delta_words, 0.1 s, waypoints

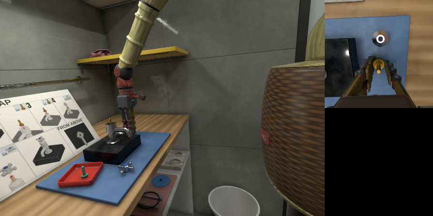R -171 266 751, -1 100 0, 32 0 95, 28. Base. Camera 1131, -2 21 98, 100 9 0

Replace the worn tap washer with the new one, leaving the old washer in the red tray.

R left 1 up 41 ccw 7 close 8 B500500500
